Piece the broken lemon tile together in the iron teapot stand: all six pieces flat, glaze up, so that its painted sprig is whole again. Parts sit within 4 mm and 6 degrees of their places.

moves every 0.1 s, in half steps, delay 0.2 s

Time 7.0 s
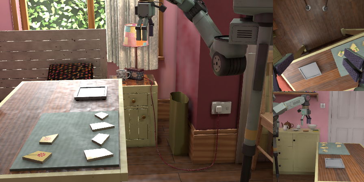C517 R510550595500600500466500406120e571525651

hold
B502502500
B506508500
B512517500
B518526500
B523532500
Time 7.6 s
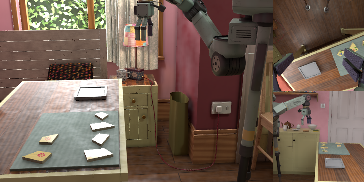C517 R507550594500600500466499406120e568525649

B526536500
B527538499
B528540499
B527538500
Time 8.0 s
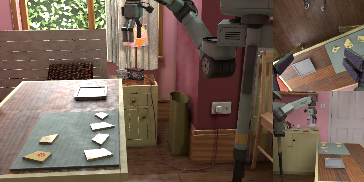C517 R492550583500600500466500406120e554525639

B524534500
B520527500
B514519500
B508511500
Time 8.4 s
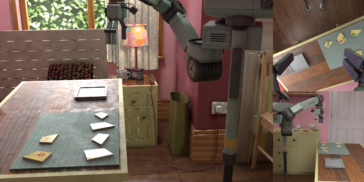C517 R477550573500600500466500406120e539525629

hold
hold
hold
hold
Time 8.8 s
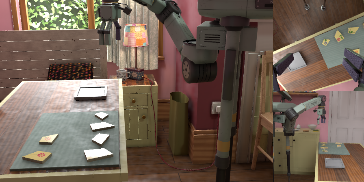C517 R475550571500600500466500406120e536525627

hold
hold
R500504500500506500460
R498508498500514500460
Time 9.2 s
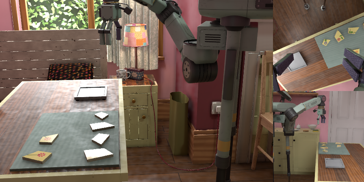C517 R475550571500600500466500406120e536525627

R496516498500526500460
R496524496500538500460e502502502
R494534494500552500460e494512506
R490540494500564500460e484524510
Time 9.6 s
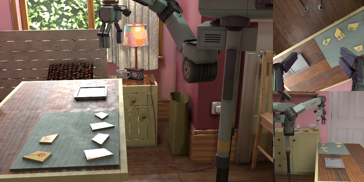C517 R474553571500600500450500413097e537525627

R490544494500572500467e490516508
R490544492500572500500e490518508
R490544492500572500500e494512506
R490546492500574500500e490518508
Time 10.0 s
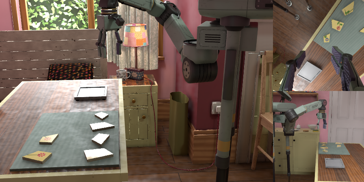C517 R472562570500600500415500447061e535528628

R490544492500572500500e486524510
R490544492500572502500e486524508
R490544492500572502500e488522508
R490544492500572500500e488518506
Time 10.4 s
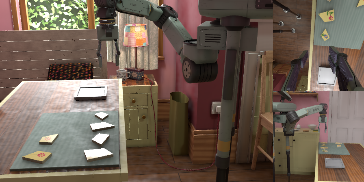C517 R470572568500600500400500497055e532532630

R492544492500572500500e486520506
R490544494500572500500e488520506
R490544494500572502500e492512502
R490546492500572502500e488518504
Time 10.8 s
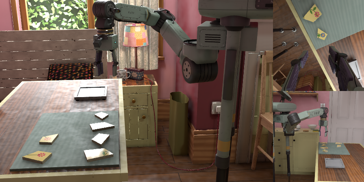C517 R468581566500600500412500548055e529536631

R490544492500574500500e488514502
R490544492498572500500e486518502
R492544494500572500500e486522504
R490546492500574502500e486518502
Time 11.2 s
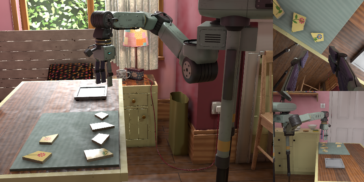C517 R466591565500600500449500586055e526539631

R490544492500572502500e482526502
R490544492500572500500e484520500
R490544492500572500500e490506498
R490544494500572500500e492498496
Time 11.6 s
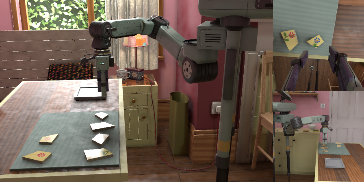C517 R464600563500600500499500600055e523544631

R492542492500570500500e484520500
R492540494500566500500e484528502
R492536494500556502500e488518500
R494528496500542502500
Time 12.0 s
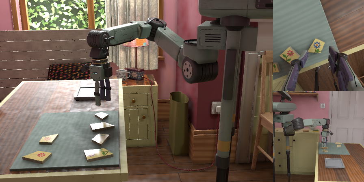C517 R462609561501600500548500588055e520547631

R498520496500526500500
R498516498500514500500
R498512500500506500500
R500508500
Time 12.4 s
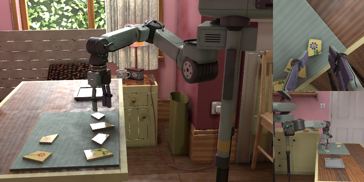C517 R461614561500600500566500575055e519548630

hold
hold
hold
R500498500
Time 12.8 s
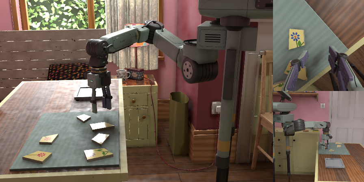C517 R461615561500600500567500575055e518548630

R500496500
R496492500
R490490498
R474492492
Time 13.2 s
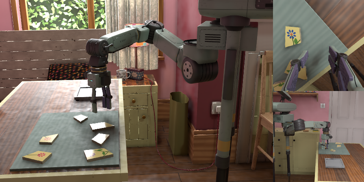C517 R461614561500600500567500575055e518548630

R458496486
R442498480
R434498478
R436500480
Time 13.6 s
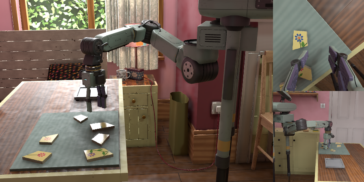C517 R453613558501600500567500575055e512547626

R446504484
R464508488
R480510494
R492508498
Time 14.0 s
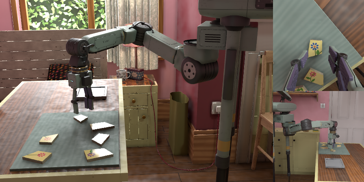C517 R442614554501600500567499575055e503549620

R498506498500500502500
hold
hold
hold
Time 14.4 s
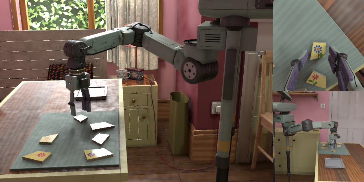C517 R441615554500600500567500575055e503549620

R500508500
R500516500
R500520500
R500518500
R500516500
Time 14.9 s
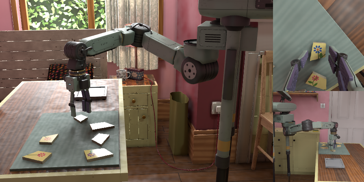C517 R441617554500600500567500575055e502551620

R500512500
R500508500
R500504500500500500483
hold
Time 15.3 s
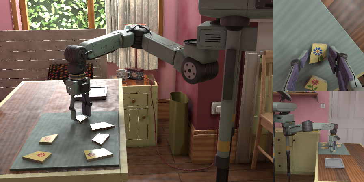C517 R441620554500600500566500575055e502552620

hold
hold
hold
hold
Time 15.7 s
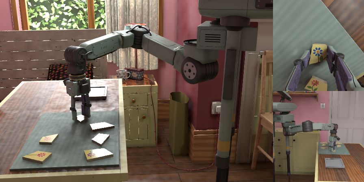C517 R441621554500600500566500575044e502552620

R500498502500500500493
R500490502500500500504
R500480502
R500466504500498500500
R498456512500496500500
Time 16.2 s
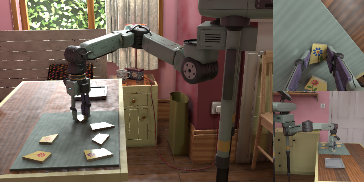C517 R441619554500600500566500575043e503551620

R496460534500490500500
R494472558500482500500
R490486588500474500500
R488496608500470500500
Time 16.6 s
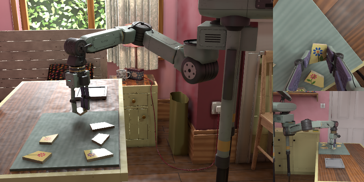C517 R440612559500600500562500578043e507548623

R486500626502464500500
R486500632502462500500e542524534
R486500636502460500500
R486502636500460500500
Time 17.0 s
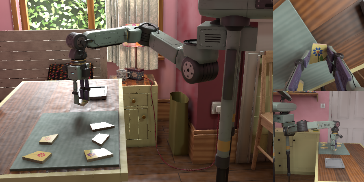C517 R437611583500600500542500591043e516552630

R486500638502460500500
R486500638502460500500
R486500630502462500500
R486502624502464500500
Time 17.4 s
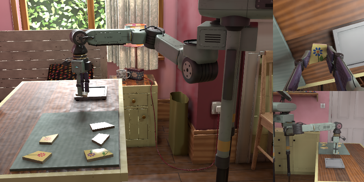C517 R434611611500600500515500599043e522556635

R488504602502470500500
R490508576502478502500
R494514548502486502500
R496520526502492500500
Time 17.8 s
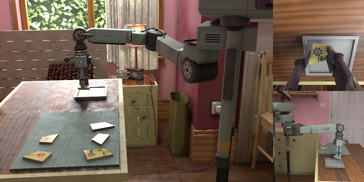C517 R432611635501600499491501600043e522559635

R496518510502496500500
R498512502
hold
hold
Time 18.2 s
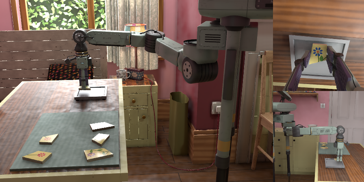C517 R431615640500600500486500599043e521560635

hold
R500502500
R500506500
R500508500
R500508500
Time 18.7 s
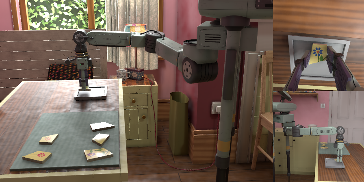C517 R431615640500600501486499599043e521561635

R500508500
R500508500
R500508500
R500508500
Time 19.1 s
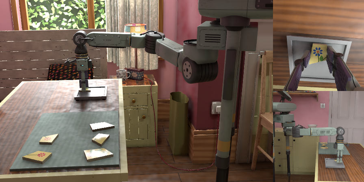C517 R431617640500600501486499599043e521562635

R500506500
R500504500
R500502500500500500510
R500500500500500500508
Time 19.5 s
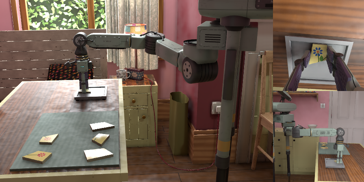C517 R431619640500600501486499599043e521562636

hold
hold
hold
hold
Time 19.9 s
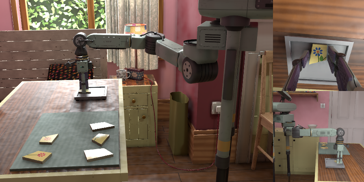C517 R431619640500600501486499599051e521562636

R500492500
R500482498
R502466494
R502456486500500500518
R506460468
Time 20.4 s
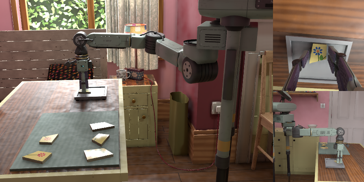C517 R431616640500600501486499599051e521560635

R512474446
R518488420
R522496398500498500500
R524500380
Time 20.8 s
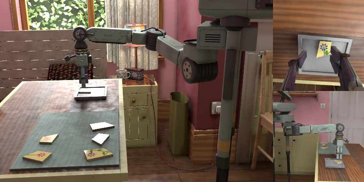C517 R433609632500600501486499599069e524557635

R526502374
R528502370498498498500
R528500372e480498490
R526500372
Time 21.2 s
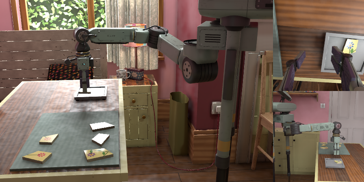C517 R438609607499600501485498599069e524554635

R528502368
R528502368498498500500
R526500370
R526500368
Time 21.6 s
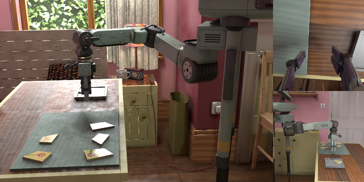C517 R444609580500600501484499599069e517553631

R526500372498498498500
R526500372
R528500370
R528502372
